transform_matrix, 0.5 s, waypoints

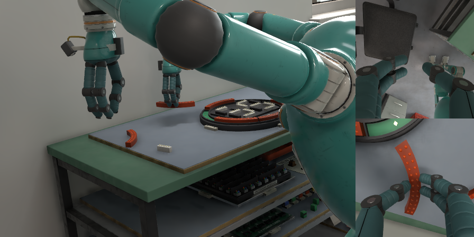R 568 -280 87, 1 7 -100, -2 100 7, 12, tips 0 -14 145, 12 14 147, -12 15 146. L 450 345 239, 1 5 -100, 0 -100 -5, 24, tips 0 21 145, 12 -20 146, -12 -20 146. Base. Camera -9 1137 463, 36 -89 -27, -93 -35 -9
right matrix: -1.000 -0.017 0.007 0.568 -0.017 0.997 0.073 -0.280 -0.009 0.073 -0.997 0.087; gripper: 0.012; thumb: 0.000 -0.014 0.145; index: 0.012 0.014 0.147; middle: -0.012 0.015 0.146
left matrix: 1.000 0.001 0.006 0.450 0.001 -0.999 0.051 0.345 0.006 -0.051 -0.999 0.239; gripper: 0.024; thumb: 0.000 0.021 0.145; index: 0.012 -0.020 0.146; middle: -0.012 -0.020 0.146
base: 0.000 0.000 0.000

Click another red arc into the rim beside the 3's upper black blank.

right matrix: -0.848 0.528 0.039 0.512 0.530 0.846 0.060 -0.285 -0.001 0.071 -0.997 0.086; gripper: 0.000; thumb: 0.000 0.002 0.138; index: 0.012 0.002 0.142; middle: -0.012 0.003 0.142
left gripper: 0.023
